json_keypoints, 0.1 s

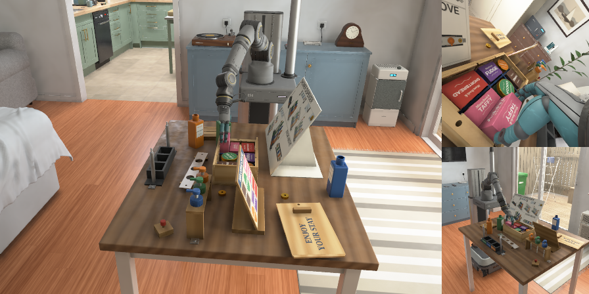R 653 -128 108, 2 -3 -100, 100 1 2, 73, tips 13 -3 104, 18 82 105, 4 83 106. Base. Camera 1923 -19 692, -89 -9 -44, -10 99 1
{"arm": {"points": [650.9, -124.7, 228.3, 606.6, -127.9, 107.6, 699.2, -127.4, 109.1], "thumb": [12.8, -2.7, 104.1], "index": [18.2, 81.9, 104.8], "middle": [3.6, 83.1, 105.6]}, "base": [0.0, 0.0, 0.000]}

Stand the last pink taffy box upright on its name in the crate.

{"arm": {"points": [651.0, -124.4, 212.9, 614.5, -127.6, 92.3, 691.6, -127.2, 93.6], "thumb": [12.6, 6.9, 105.0], "index": [17.9, 75.8, 105.8], "middle": [3.6, 80.8, 105.8]}, "base": [0.0, 0.1, 0.000]}
